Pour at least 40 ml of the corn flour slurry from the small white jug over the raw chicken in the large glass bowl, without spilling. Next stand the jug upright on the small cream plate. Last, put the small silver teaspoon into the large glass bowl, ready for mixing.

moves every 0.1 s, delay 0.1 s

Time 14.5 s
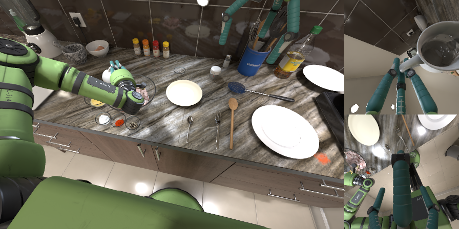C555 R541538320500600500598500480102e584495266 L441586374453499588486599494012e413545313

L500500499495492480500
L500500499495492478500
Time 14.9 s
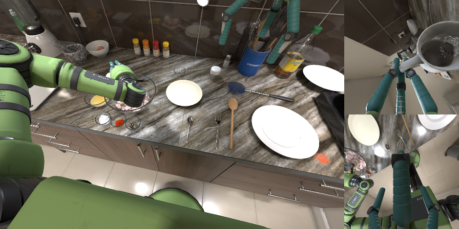C555 R541538320500600500598500480102e584495266 L441587374448515584509599488012e411545311

L503498499496491477500
L504498500497490477500
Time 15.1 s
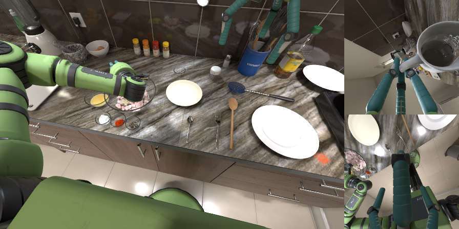C555 R541538320500600500598500480102e584495266 L441587374447524581522596486012e410544311

L506498500498490477500
L508499500498490477500
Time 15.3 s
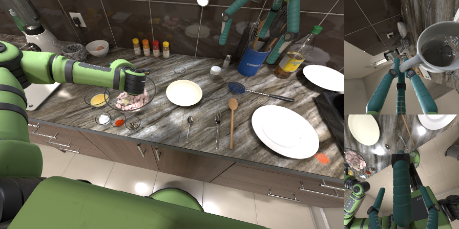C555 R541538320500600500598500480102e584495266 L442586374446533577535592486012e410544311

L512499500499490477500
L519501500500490477500
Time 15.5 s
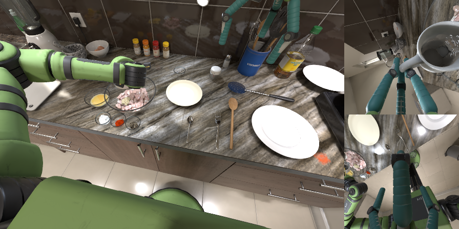C555 R541538320500600500598500480102e584495266 L443586374446540574548587487012e410545311

L529502501501490477500
L540504502502489478500
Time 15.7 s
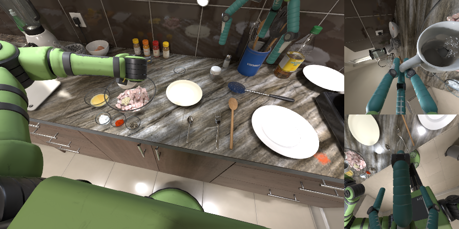C555 R541538320500600500598500480102e585495266 L446587374448547571559580490012e412545312

L549505503503489478500
L555506503504488478500
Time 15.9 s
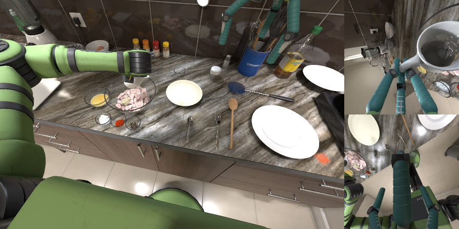C555 R541538320500600500598500480102e585495266 L452587375450553568569572495012e417546315

L557506503504489478500
L558506503504489478500
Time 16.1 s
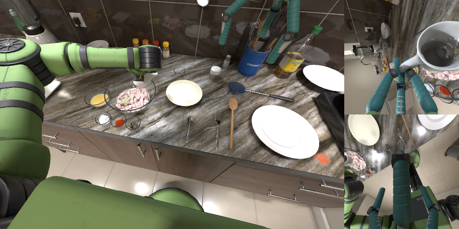C555 R541538320500600500598500480102e584495266 L461588375452558566578563502012e424548318

L558507503504489478500
L557508504504489478500
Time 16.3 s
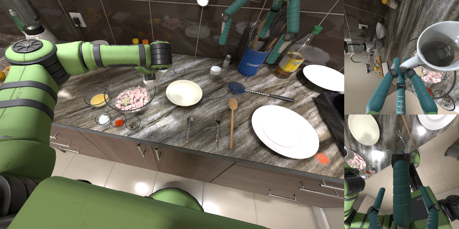C555 R541538320500600500598500480102e584495266 L470589376455562564584553508012e431549320

L555511504504489478500e539511507
L549518503505491479500e534514505
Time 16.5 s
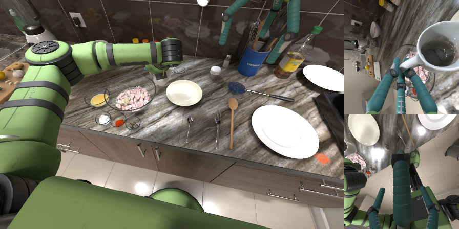C555 R541538320500600500598500480102e584495266 L480591376458566563589542515012e438551322

L542527503506492480500e524518502
L532539502506494481500e514525500
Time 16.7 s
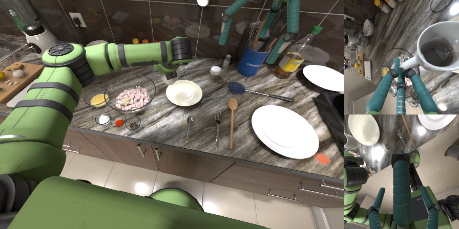C555 R541539320500600500598500480102e584495266 L488594377463569562593531521012e442554322

L525547502506495482500
L519553501506497483500
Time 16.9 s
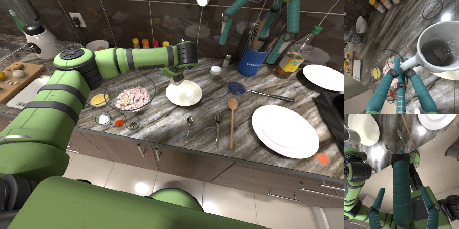C555 R541538320500600500598500480102e584495266 L493600378467570563594521525012e444558322

L516553501506498485500
L512549500505499488500
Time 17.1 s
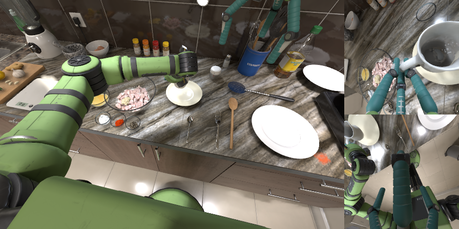C555 R541538320500600500598500480102e584495266 L496609378472571565595511528012e445564321

L510542500504499491500
L506532500502499494500
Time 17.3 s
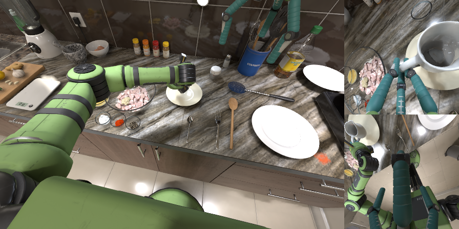C555 R541538320500600500598500480102e584495266 L498617378477571567596504529012e445568320

L503522500
L501513500
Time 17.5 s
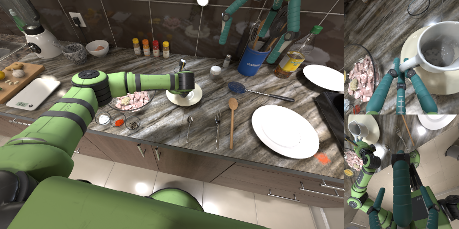C555 R541538320500600500598500480102e584495266 L499622378478571567595501530012e445571320

L500507500
hold
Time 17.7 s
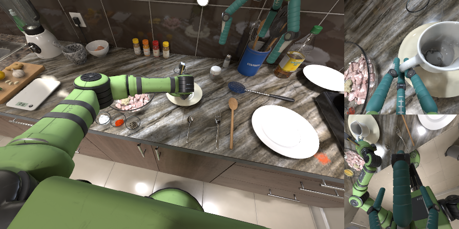C555 R541538320500600500598500480102e584495266 L499624378478571567595501530012e446571319

hold
hold
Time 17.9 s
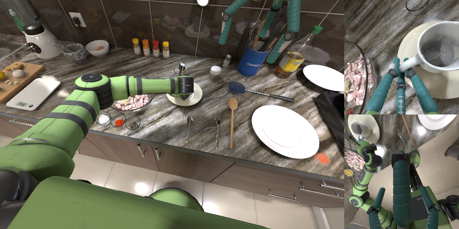C555 R541538320500600500598500480102e584495266 L499625378479571567595500530012e446572320

hold
hold
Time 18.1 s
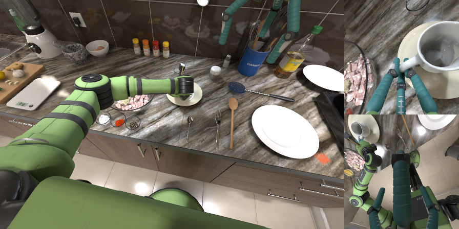C555 R541538320500600500598500480102e584495266 L499625378479571567595500530012e446572320

hold
hold
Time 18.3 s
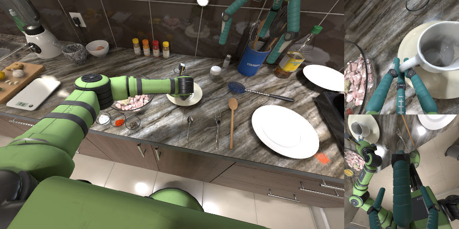C555 R541538320500600500598500480102e584495266 L499625378479571567595500530012e446572320

L500500499500500500524
hold
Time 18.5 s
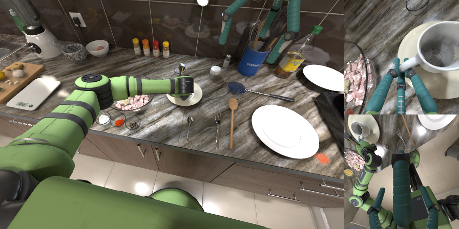C555 R541538320500600500598500480102e584495266 L499625378479571567595500530012e446572320

hold
hold
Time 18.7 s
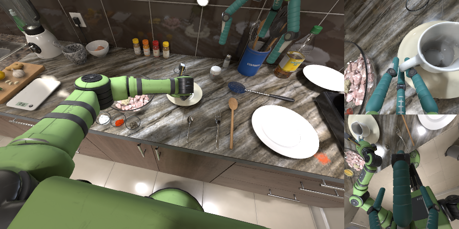C555 R541538320500600500598500480102e584495266 L499625378479571568595500530034e446572320

hold
hold
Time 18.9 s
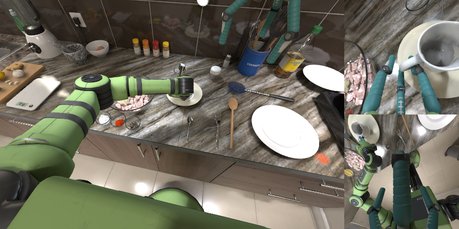C555 R541538320500600500598500480102e584495266 L499625378479571567595500530036e445572320

hold
L501498498
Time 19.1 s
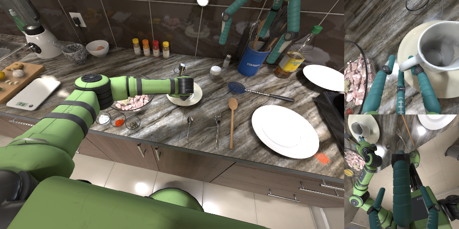C555 R541538320500600500598500480102e584495266 L499625378479571567595500530036e445572320

L502495494
L505488485
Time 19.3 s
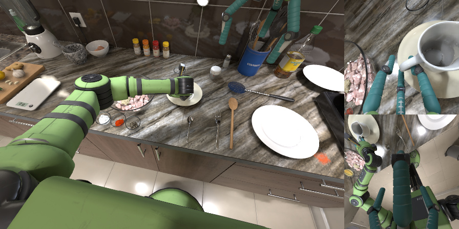C555 R541538320500600500598500480102e584495266 L499625378479571567595500530036e445572320

L507482477
L510476468499501500500
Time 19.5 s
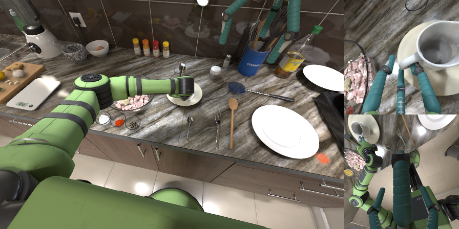C555 R541538320500600500598500480102e584495266 L500623375479571567595500530036e445571320

L512473462498501500500
L514476460494503500500
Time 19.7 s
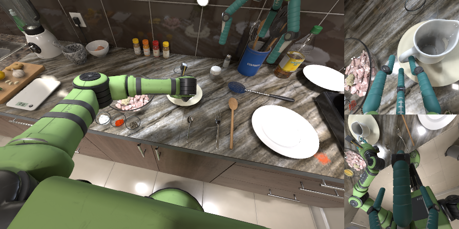C555 R541538320500600500598500480102e584495266 L502619370479571567596500529036e445570320

L514483460491505500500
L515493462486508499500
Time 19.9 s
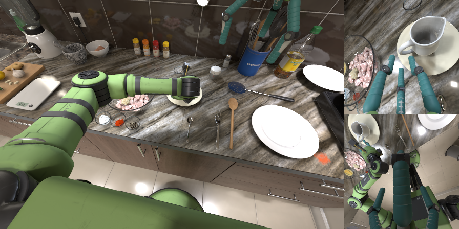C555 R541538320500600500598500480102e584495267 L504615364481573566596501528036e446568320

L515502463482510499500
L515507464479512499500
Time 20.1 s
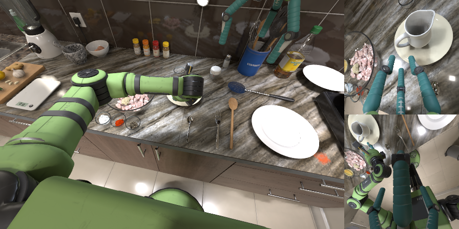C555 R541538320500600500598500480102e584495267 L506613358484578561597502523036e445568321

L514510464478512499500
L515510464478513499500
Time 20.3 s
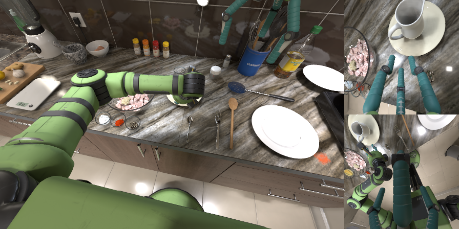C555 R541538320500600500598500480102e584495266 L509615352488584552599504517036e446569320

L515510464478513499500
L515510464477513499500
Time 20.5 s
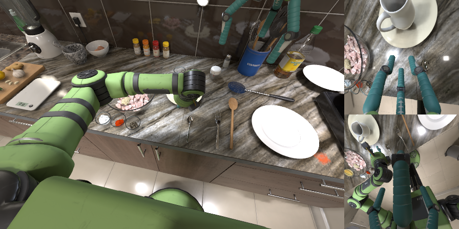C555 R541538320500600500598500480102e584495266 L511616346492590543599505509036e446569320

L514510464477513499500
L514510465478512499500
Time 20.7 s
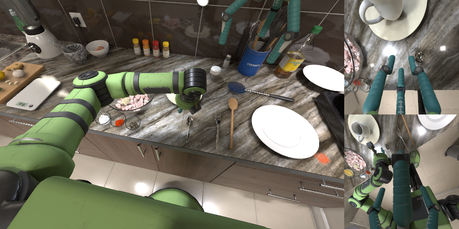C555 R541538320500600500598500480102e584495266 L513618340495595531600505501036e447570320

L514511466479512498500
L513514469481511498500
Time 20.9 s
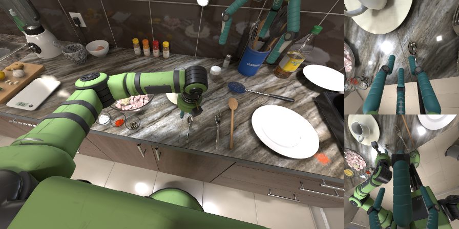C555 R541538320500600500598500480102e584495266 L516620335497598520600504493036e448572320

L510520473483509499500
L507525481488507499500
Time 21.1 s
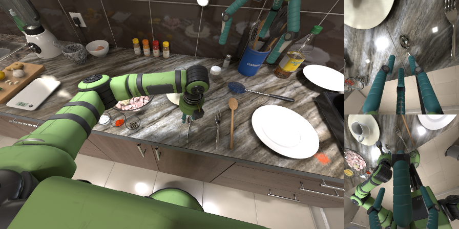C555 R541538320500600500598500480102e584495266 L518622329499600509599502487036e449574319

L505528488492504500500
L502525494
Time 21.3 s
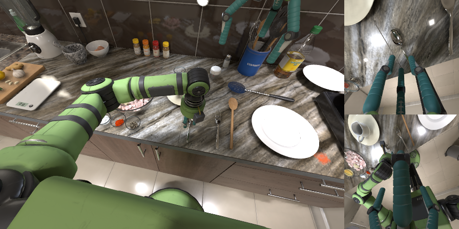C555 R541538320500600500598500480102e584495266 L519626326500600502599501483036e450576318

L501519497498501500500
L500511499
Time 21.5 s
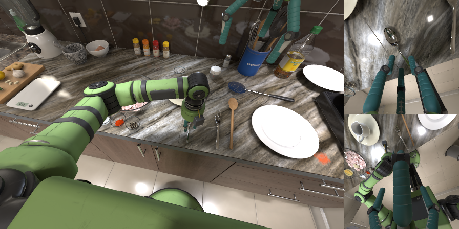C555 R541538320500600500598500480102e584495266 L519630325500600500598500482036e450578317

hold
L500502500
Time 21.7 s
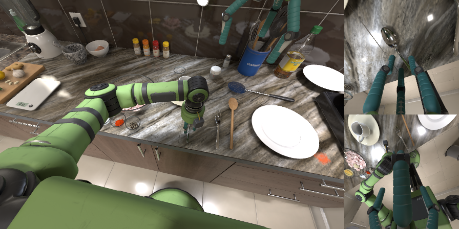C555 R541538320500600500598500480102e584495266 L519632325500600500598500481036e450579317

hold
hold
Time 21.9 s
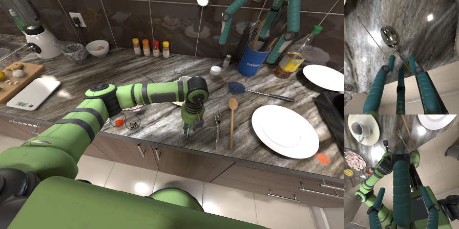C555 R541538320500600500598500480102e584495266 L519632325500600500598500481036e450579317

hold
hold
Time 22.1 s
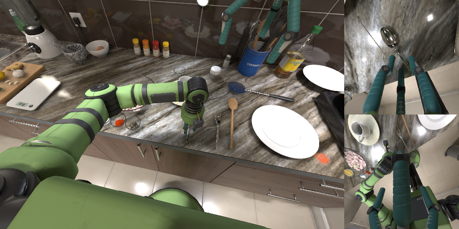C555 R541538320500600500598500480102e584495266 L519632325500600500598500481036e450579317

hold
hold
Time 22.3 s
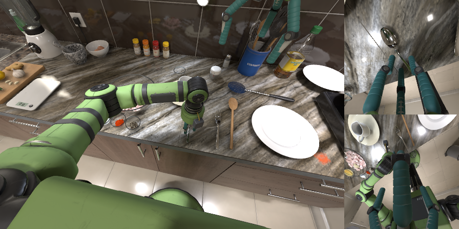C555 R541538320500600500598500480102e584495266 L519632325500600500598500482036e450579317

hold
L500502500
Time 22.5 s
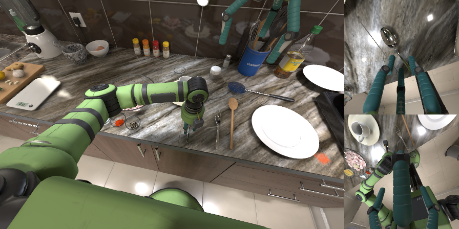C555 R541538320500600500598500480102e584495266 L519632325500600500598500482036e450579317

L500505501
L500509501
